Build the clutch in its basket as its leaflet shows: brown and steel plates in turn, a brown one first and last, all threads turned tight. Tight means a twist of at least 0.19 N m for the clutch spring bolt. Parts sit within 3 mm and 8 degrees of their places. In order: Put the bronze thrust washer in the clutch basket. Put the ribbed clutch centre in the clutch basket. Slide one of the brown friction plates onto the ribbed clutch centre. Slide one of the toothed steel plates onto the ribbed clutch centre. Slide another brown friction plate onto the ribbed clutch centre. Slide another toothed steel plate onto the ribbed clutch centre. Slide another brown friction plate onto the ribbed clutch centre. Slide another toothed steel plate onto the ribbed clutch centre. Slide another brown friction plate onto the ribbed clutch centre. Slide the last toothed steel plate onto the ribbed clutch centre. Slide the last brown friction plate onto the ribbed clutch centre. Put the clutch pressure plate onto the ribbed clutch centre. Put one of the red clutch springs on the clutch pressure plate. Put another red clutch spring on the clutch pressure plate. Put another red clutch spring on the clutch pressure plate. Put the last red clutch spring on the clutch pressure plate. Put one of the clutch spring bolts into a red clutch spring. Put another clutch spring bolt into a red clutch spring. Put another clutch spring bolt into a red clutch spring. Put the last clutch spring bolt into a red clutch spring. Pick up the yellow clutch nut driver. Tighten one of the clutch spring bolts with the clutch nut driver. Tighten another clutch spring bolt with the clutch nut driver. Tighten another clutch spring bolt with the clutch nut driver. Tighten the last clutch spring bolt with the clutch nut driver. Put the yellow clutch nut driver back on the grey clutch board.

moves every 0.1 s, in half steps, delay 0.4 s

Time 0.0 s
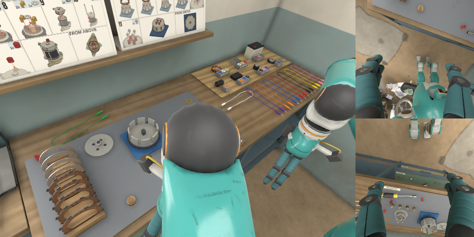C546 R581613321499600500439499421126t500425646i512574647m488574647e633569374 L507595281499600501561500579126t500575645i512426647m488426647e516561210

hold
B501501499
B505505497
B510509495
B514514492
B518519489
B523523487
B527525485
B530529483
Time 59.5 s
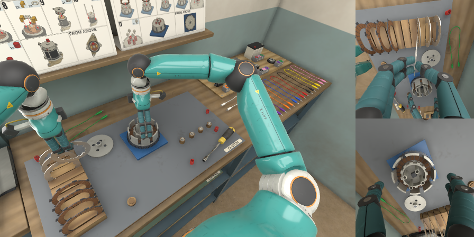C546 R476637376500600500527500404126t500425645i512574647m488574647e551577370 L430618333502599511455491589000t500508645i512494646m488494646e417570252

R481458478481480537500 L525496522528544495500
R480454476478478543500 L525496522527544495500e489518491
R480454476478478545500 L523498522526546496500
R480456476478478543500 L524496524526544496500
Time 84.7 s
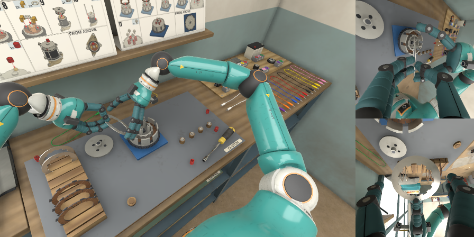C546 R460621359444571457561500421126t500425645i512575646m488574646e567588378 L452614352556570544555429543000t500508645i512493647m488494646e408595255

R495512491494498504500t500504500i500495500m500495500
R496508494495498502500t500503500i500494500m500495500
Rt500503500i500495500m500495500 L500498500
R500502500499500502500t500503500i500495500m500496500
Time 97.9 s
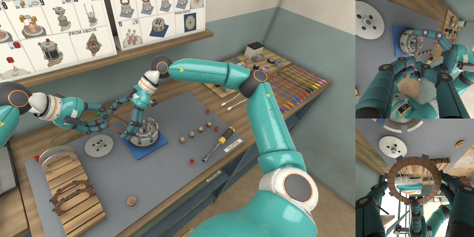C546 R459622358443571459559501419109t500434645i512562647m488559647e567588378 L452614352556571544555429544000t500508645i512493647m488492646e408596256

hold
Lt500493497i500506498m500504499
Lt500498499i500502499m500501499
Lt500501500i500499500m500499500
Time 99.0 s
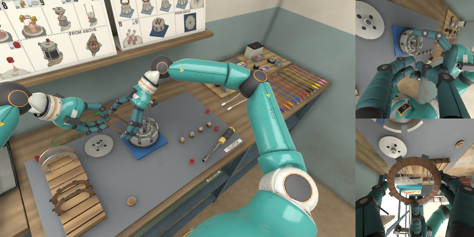C546 R459622358443571459559501419106t500436646i512560647m488558647e567588378 L452614352556571544555429544004t500511645i512490647m488489646e408596256

L499498497
L491488491
R500500500501502498500 L479478484497496501500
R503502503502504495500e500486496 L467482481490486502500
R508504510505506489500e499478493 L461492480484472501500
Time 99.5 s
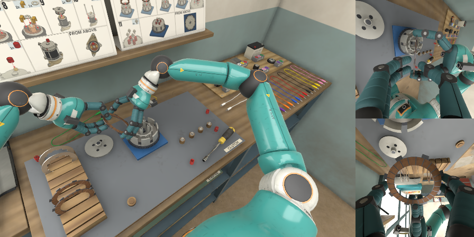C546 R459622358443571459559501419106t500436646i512560647m488558647e567588378 L452614352556571544555429544013t500516645i512485647m488485647e408596256

R521508523513512475500 L456508480477458503500
R531514534521518459500 L454518481470446504500
R536520541523522449500 L453524483465442504500e506468487
R539522544525524445500 L452526485465442504500e508470497
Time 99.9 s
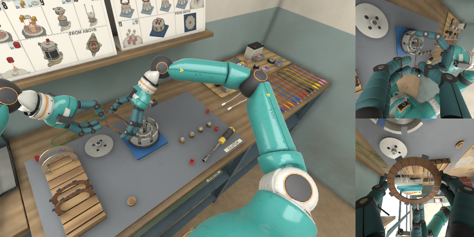C546 R459623359443572460558501419106t500436646i512560647m488558647e567587378 L447611350553572544554431548014t500516645i512485647m488485647e407594253

R541522545527526446500 L452526485464442506500e509476504
R537522543526524448500 L452524485466442507500e510478511
R529530533521518459500 L452524485467442505500e511480518
R519538522514512474500 L451526487465442504500e514482526
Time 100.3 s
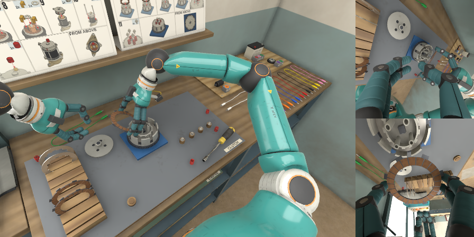C546 R465626365461589476547497412106t500436646i512560647m488558647e563579374 L437614346535583544531445578014t500516645i512485647m488485647e408588248

R510546511507506485500 L453526487465442504500
R505546504 L453526487467442505500
R500538500 L454528486467444505500
R499524497 L457530487469450506500
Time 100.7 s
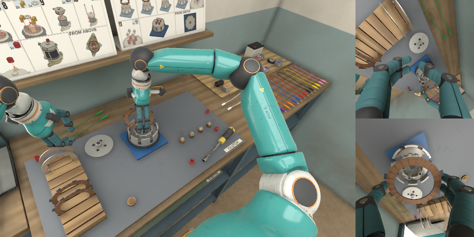C546 R474632375494600497531499405106t500436646i512560647m488558647e552573369 L426620342515594532494468595014t500516645i512485647m488485647e410584250

R501512498 L470538493479464503500
L482546496488478501500
L493540497495490502500
L498530499497498501500
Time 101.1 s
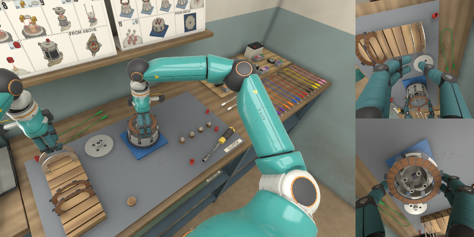C546 R475641377500600500528500404106t500436646i512560647m488558647e549576369 L415626338503599511454492588014t500516645i512485647m488485647e413582258

L500516500
hold
hold
R500504500499500506500 L500506500
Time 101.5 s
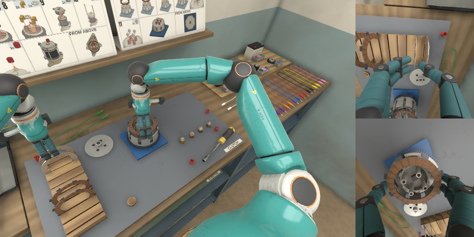C546 R475643376500600500528500404106t500436646i512560647m488558647e549577369 L410635337500600500438500578014t500516645i512485647m488485647e414585262

R503508499500502511500 L500514500
R503508499 L501520503
L501522503
L499518502
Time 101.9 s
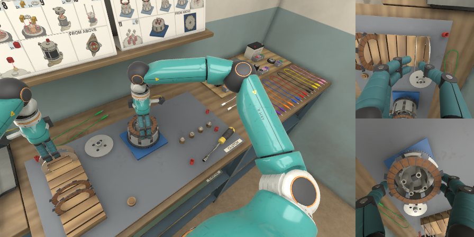C546 R476643376500600500528500404106t500436646i512560647m488558647e549577369 L410637337500600499438500579014t500516645i512485647m488485647e413586262

L500512500502500501500
hold
hold
hold
